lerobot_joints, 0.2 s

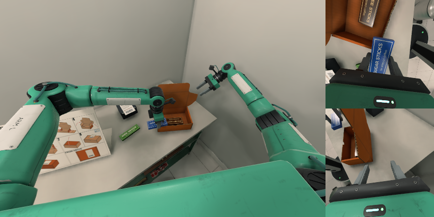R joints 52 45 -37 65 100 -91 -78, 691 -365 175, 3 70 -71, 100 -5 -1, 62. L joints 85 14 -100 101 83 -80 5, 496 -38 130, -1 1 -100, -99 -12 1, 49. Torso joints 745. Base. Head -9 49. Camera 134 -14 673, 65 -10 -75, -15 -99 0
{"right_j1.pos": 52.4, "right_j2.pos": 44.7, "right_j3.pos": -36.6, "right_j4.pos": 64.6, "right_j5.pos": 99.8, "right_j6.pos": -91.3, "right_j7.pos": -77.9, "right_grip.pos": 56, "left_j1.pos": 85.3, "left_j2.pos": 13.7, "left_j3.pos": -100.2, "left_j4.pos": 101.0, "left_j5.pos": 83.4, "left_j6.pos": -80.1, "left_j7.pos": 5.3, "left_grip.pos": 44, "t1.pos": 744.9, "forward.pos": 0.0, "left.pos": 0.0, "turn_left.pos": 0.0, "pan.pos": -8.7, "tilt.pos": 48.6}

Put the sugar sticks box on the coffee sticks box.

{"right_j1.pos": 52.4, "right_j2.pos": 44.7, "right_j3.pos": -36.5, "right_j4.pos": 64.7, "right_j5.pos": 99.9, "right_j6.pos": -91.4, "right_j7.pos": -77.8, "right_grip.pos": 56, "left_j1.pos": 84.5, "left_j2.pos": 5.7, "left_j3.pos": -99.9, "left_j4.pos": 89.4, "left_j5.pos": 84.4, "left_j6.pos": -79.5, "left_j7.pos": -2.9, "left_grip.pos": 36, "t1.pos": 744.5, "forward.pos": 0.0, "left.pos": 0.0, "turn_left.pos": 0.0, "pan.pos": -8.7, "tilt.pos": 48.6}
